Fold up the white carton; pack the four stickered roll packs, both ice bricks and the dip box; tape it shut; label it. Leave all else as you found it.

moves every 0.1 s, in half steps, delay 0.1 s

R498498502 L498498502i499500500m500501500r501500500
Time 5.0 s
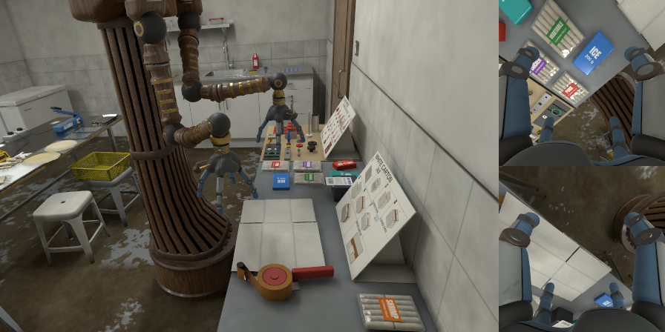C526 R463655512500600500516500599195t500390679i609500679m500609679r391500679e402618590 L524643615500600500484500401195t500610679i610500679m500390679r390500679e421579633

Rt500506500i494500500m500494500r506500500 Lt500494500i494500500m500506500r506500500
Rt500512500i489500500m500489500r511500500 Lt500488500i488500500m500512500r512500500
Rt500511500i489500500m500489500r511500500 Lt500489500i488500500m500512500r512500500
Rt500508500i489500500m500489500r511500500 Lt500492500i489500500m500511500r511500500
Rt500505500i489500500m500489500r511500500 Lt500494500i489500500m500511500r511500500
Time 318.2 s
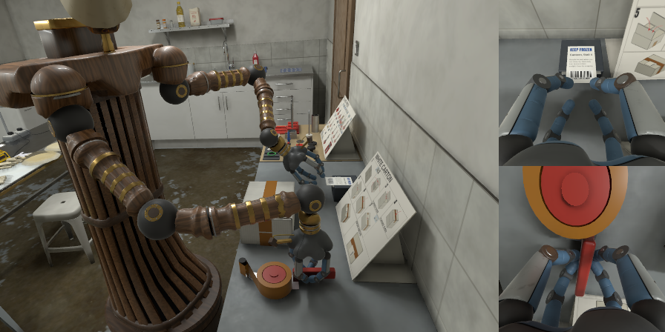C526 R530689437500600500566500575020t500482677i527511677m513522674r487492675e426620425 L560671567574567490537448423050t500535679i535500679m500465679r465500679e496571663

R504496501t500489501i509496501m496511502r485504502
R504496501t500483502i518495502m495522504r474505504
R504498499t500479502i521492502m490524504r468507503
R504500499t500485501i514493501m491516503r481504502
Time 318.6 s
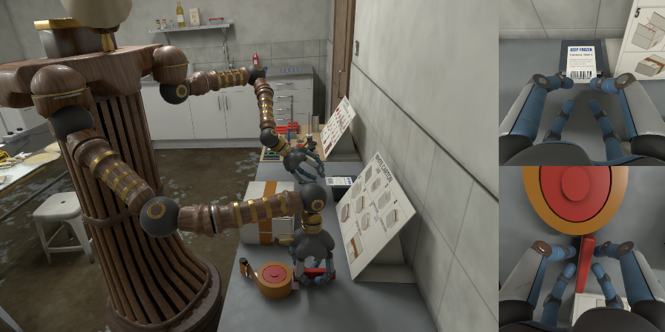C526 R532689437500600500566500575049t500468678i539506678m509536677r468497677e427619426 L560671567574567490537448423050t500535679i535500679m500465679r465500679e496571663

R502492500t500491500i505495501m494506501r492502501 L508506497
R500480500i499498501m497500501 L527520497
R500464500i497499500m499498500 L537522497
R500448500i496500500 L535512496
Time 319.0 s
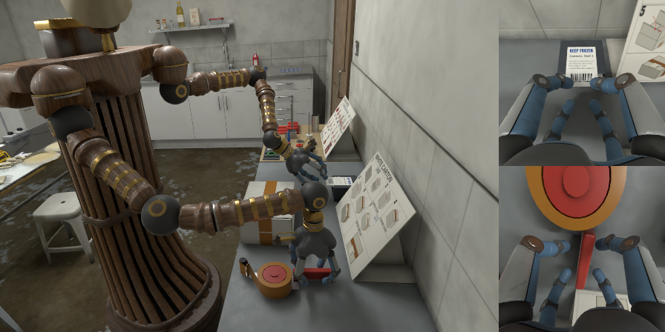C526 R532686437500600500566500575071t500456679i548500679m501546679r455500679e428617426 L564674566574567490537448423050t500535679i535500679m500465679r465500679e497573662

R498438500 L529502494
R498434500i499500500 L527498495
R498446500 L521496497t500495500i495500500m500505500r505500500
R498474500
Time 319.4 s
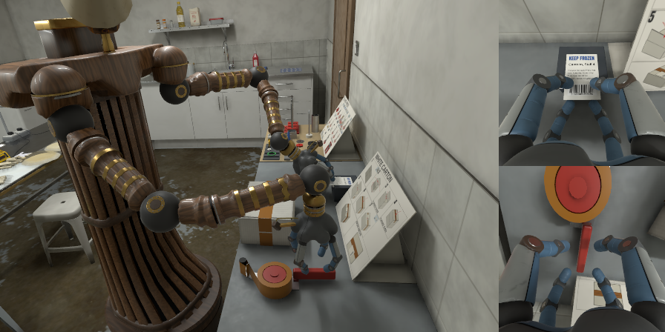C526 R533673437500600500566500575070t500455679i545500679m500545679r455500679e429613424 L572675565574567490537448423050t500535679i535500679m500465679r465500679e499573659

Lt500495500i494500500m500506500r505500500
Lt500495500i494500500m500506500r505500500
Lt500495500i494500500m500506500r505500500
R496498499 Lt500495500i494500500m500506500r505500500
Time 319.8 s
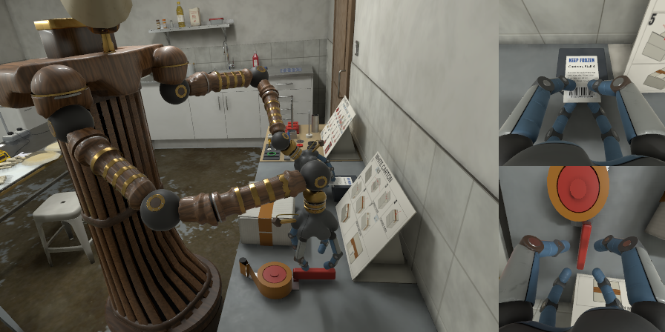C526 R533672437500600500566500575070t500455679i545500679m500545679r455500679e429612424 L572675565574567490537448423036t500528679i528500679m500472679r472500679e500573659

Lt500495500i494500500m500506500r505500500
Lt500495500i494500500m500506500r505500500
Lt500495500i494500500m500506500r505500500
Lt500495500i494500500m500506500r506500500
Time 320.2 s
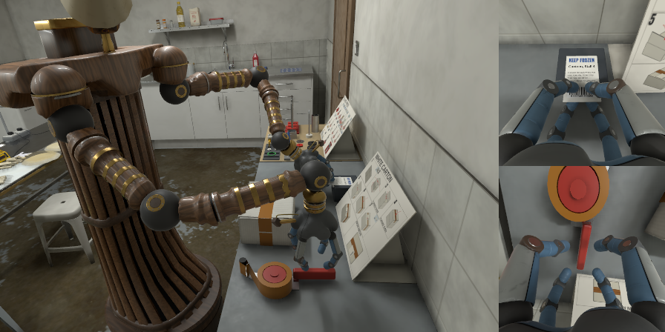C526 R533672437500600500566500575070t500455679i545500679m500545679r455500679e429612424 L572675565574567490537448423023t500521679i521500680m500479680r477500679e500573659

Lt500494500i493500499m500507499r506500500
Lt500494500i493500499m500507499r506500500
Lt500494499i496500499m500507499r506500499
Lt500494499i499500499m500501499r506500499
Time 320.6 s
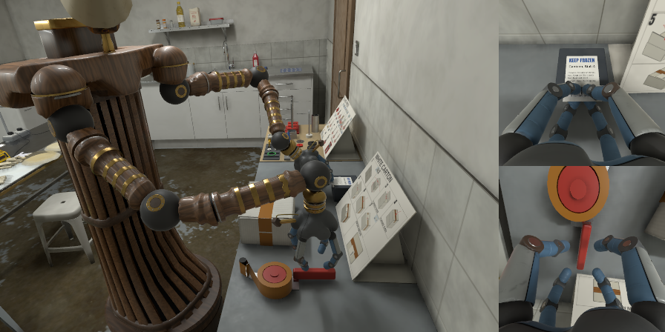C526 R533672437500600500566500575070t500455679i545500679m500545679r455500679e429612424 L572675565574567490537448423010t500514679i515500680m500485680r484500680e500573659

Lt500499499i497499498m500503498r502500499
Lt500489493i481499489m501518489r516500490
Lt500479485i467500477m501534476r531501477
Lt500471479i457499466m501542466r540501467
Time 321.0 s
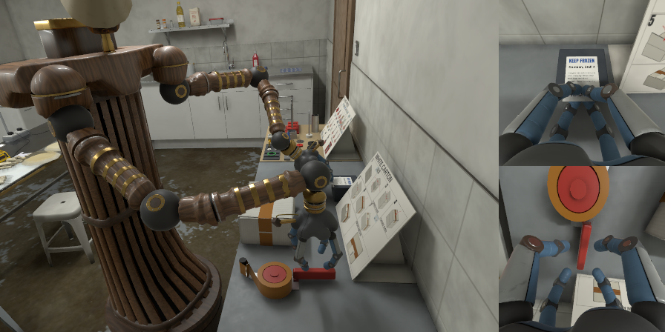C526 R533672437500600500566500575070t500455679i545500679m500545679r455500679e429612424 L573675565574566490537447423004t500512678i513502678m500489678r488500678e500573659

L494502499500500502500i460498467m500538468r537500469
L494502499i461497468m500537470r535499471
L492502499
hold
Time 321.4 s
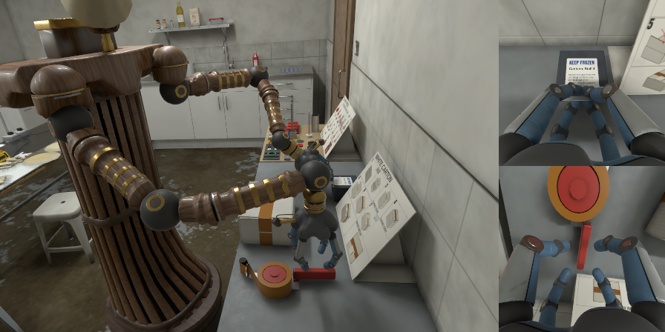C526 R533672437500600500566500575070t500455679i545500679m500545679r455500679e429612424 L573674565574566490537447424000t500511678i511502678m500491677r490501676e500573659

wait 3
R496496499
Re506490501
hold
hold
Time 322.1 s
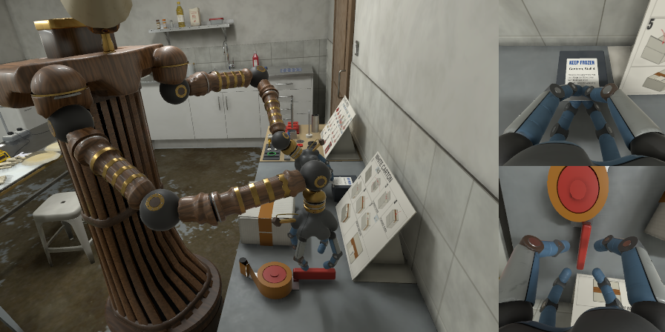C526 R533671437500600500566500575070t500455679i545500679m500545679r455500679e429611424 L573674565574566490537447424000t500511678i511502678m500491677r490501676e500573659

Lt500472479i461498467r535500472
L492500499
L490492501
L488482500
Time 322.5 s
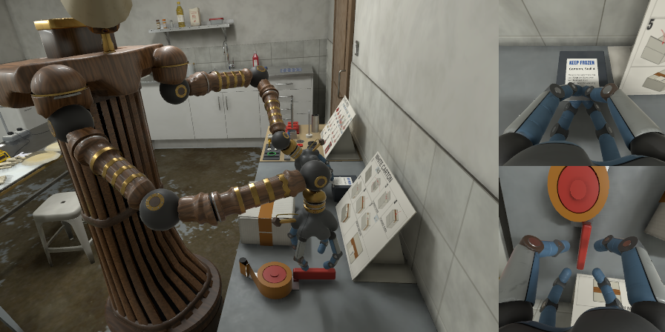C526 R533671437500600500566500575070t500455679i545500679m500545679r455500679e429611423 L573674565574566490537447424000t500511678i510502677m501491677r490501676e500572659

Re505498505 L486470500e500482502
L488462500t501477484i467499475m498530478r527500480e499480504
L488456502t501481487i471499479m498525482r523501484
L484452502t501480487m498525483
